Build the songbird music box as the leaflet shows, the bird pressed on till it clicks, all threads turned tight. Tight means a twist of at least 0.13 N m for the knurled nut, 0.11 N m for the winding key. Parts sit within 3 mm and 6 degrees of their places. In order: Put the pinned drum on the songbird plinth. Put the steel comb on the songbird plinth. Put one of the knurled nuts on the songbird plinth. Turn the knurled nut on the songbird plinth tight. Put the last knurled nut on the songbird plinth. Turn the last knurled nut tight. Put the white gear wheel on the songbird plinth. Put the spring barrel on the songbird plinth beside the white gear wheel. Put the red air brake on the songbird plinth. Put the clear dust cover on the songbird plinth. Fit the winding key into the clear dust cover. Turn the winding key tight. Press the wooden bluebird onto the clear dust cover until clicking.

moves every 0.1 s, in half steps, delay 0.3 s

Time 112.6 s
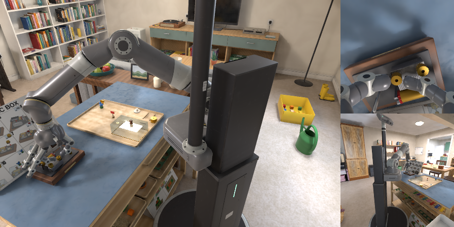C533 R378677430500600500438500421019t500477658i530624657m500520660r470625656e461559451

Rt500499500m500496500
R500500498500510500500t500500499i500500501m500498499
R500500500500548500500t500502498i500497503m500496498r500497502
R500502500500586500500t500504498i500495505m500496498r500496504
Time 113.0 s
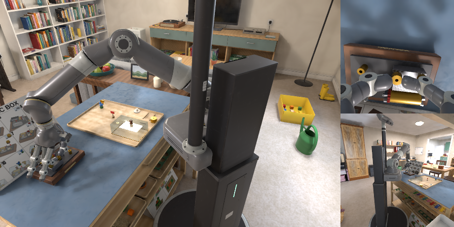C533 R378677430500600500471500404013t500480658i530624657m500517660r470625657e461559455

R500500500500602500500i500493506r500496504
R500500502500606500500r500493505
R500500502500606500500i500498502r500496503
R500500500500606500500i500497502r500499501
